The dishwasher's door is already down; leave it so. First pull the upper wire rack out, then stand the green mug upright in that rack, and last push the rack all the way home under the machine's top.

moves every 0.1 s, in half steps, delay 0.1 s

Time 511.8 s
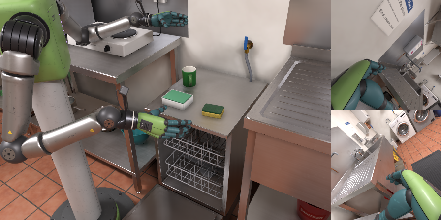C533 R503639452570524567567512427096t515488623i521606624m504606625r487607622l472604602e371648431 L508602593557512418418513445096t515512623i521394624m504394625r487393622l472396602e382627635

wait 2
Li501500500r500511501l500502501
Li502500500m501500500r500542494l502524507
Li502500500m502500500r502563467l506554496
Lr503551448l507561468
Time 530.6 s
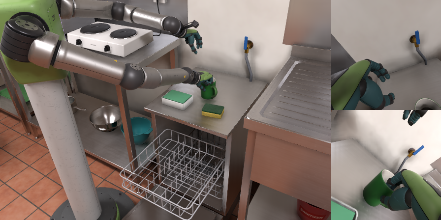C533 R541681569528593522555466576000t515541624i523554626m506557625r491540561l479540555e465613479 L534638594533594505456520412035t515478624i523429625m506428625r490460566l478461560e439593622

R498452496t504528486i496485493m499486492l500501498e510496465
R495444493t505531484i496484492m499485491r500501498
R495442491t506534481i496482491m499483490r500501498l500501498
R495444491t506536480i495481491m498483490
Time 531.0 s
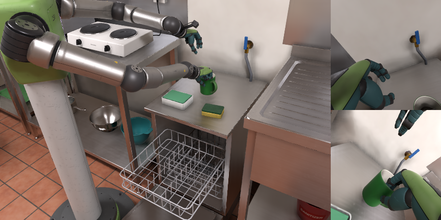C533 R540673568528594522555466576000t515541624i524553625m507557625r490541558l479541552e467612472 L534638594533594505456520412035t515478624i523429625m506428625r490460566l478461560e439593622

R495452493r500501499
R496464496t509534481i498480490
R498480498
Ri497481491m495483490r499502499
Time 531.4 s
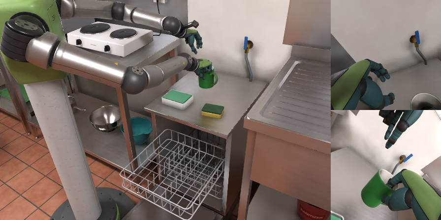C533 R539663566527594522555466576000t512542624i522553625m510557625r490542556l478542551e469610466 L534638594533594505456520412035t515478624i523429625m506428625r490460566l478461560e439593622

hold
Rt510535481i495483491m495481489
R498498498
R485496486502502498500
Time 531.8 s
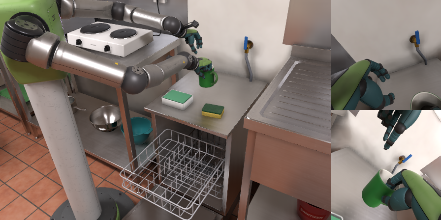C533 R539662566527594522555466576000t512542624i523552625m507557625r490543556l478542551e469610466 L534638594533594505456520412035t515478624i523429625m506428625r490460566l478461560e439593622

R469494469502506500500t512535481
R449490447504510500500
R433488431504512500500e465544408
R422488422504514500500e458542403
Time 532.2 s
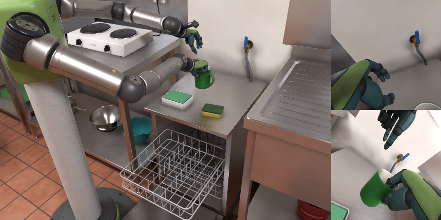C533 R533661560528593522558465573000t513542624i524552625m510557625r490543556l478542551e466615456 L534638594533594505456520412035t515478624i523429625m506428625r490460566l478461560e439593622

R421486424504514500500e451536411
R419494423504514500500t513535480m495481488e444536416
R417502423504516500500e439534423
R419514429504516502500
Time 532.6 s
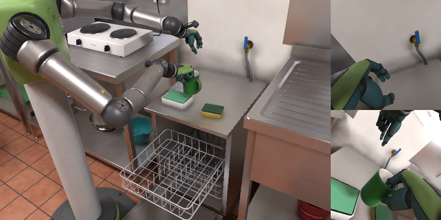C533 R516659543530593522566463566000t513542624i524552625m509557625r490543556l478542551e455624436 L534638594533594505456520412035t515478624i523429625m506428625r490460566l478461560e439593622

R418526433502516502500
R416540437502516502500
R419550444502516500500
R424564454502516500500t514535480e419532468
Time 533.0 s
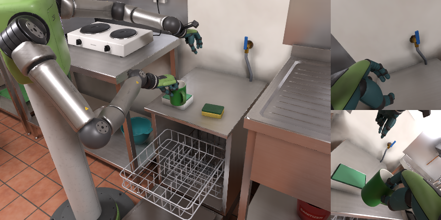C533 R498664528532593520574463556000t513542624i525552625m508557625r490543556l478542551e439631422 L534638594533594505456520412035t515478624i523429625m506428625r490460566l478461560e439593622

R428574460502516500500
R431582467502516500500
R438584474500514500500
R442592480500514500500e429528507
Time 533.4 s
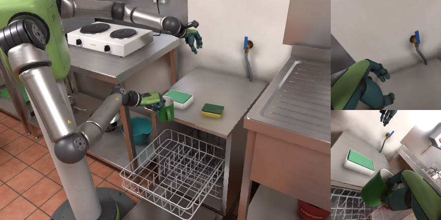C533 R482680518534593517580462546000t514542624i525553625m508557625r490543556l478542551e421639416 L534638594533594505456520412035t515478624i523429625m506428625r490460566l478461560e439593622

R447594483500514500500
R447594485500514500500t514535480i494481490m496481488
R447594487500514500500
R449594487500512498500e445520527
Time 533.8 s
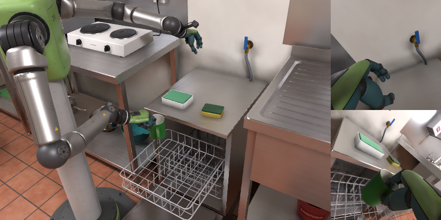C533 R470701514535593513585463538000t514541624i525553625m508557625r490543556l478542551e405644419 L534638594533594505456520412035t515478624i523429625m506428625r490460566l478461560e439593622

R453594485500512498500e457518530
R461594488500510500500e466518535
R471590493500508500500t515536480e480518540
R484582496
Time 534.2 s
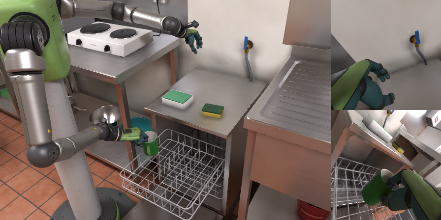C533 R459722511536593510588463530000t514541624i524553625m508556624r490543556l478542551e395649426 L534638594533594505456520412035t515478624i523429625m506428625r490460566l478461560e439593622

R492582499
R498578502
R498574502
R500564500
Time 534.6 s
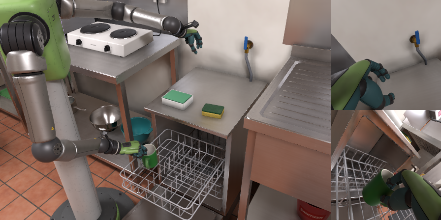C533 R457741510536593509588463528000t515541624i524553625m508556624r490543556l478542551e395652435 L534638594533594505456520412035t515478624i523429625m506428625r490460566l478461560e439593622

R500550500
R500528500
hold
hold
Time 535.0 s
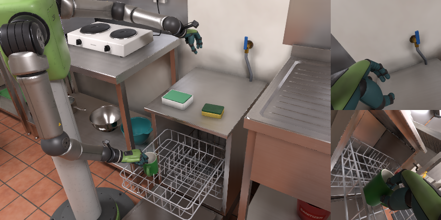C533 R457752510536593509588463528000t515541624i524553625m508556624r490543556l478542551e398654444 L534638594533594505456520412035t515478624i523429625m506428625r490460566l478461560e439593622

R498498500
hold
hold
R500500500
R500504500
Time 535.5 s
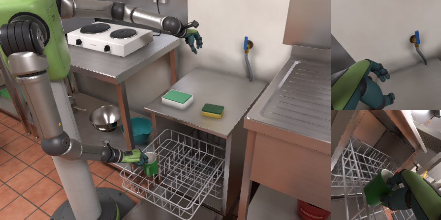C533 R457752510536593509588463528000t515541624i524553625m508556624r490543556l478542551e398654444 L534638594533594505456520412035t515478624i523429625m506428625r490460566l478461560e439593622

R500508500
R500508500
R500508500t515535479i494479489
R500498500
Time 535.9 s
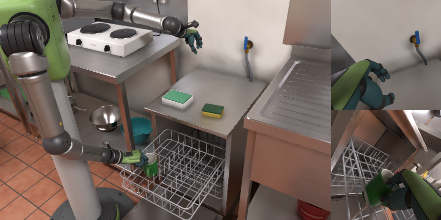C533 R457754510536593509588463528000t515541624i524553625m508556624r490543556l478542551e398654446 L534638594533594505456520412035t515478624i523429625m506428625r490460566l478461560e439593622

hold
hold
hold
hold
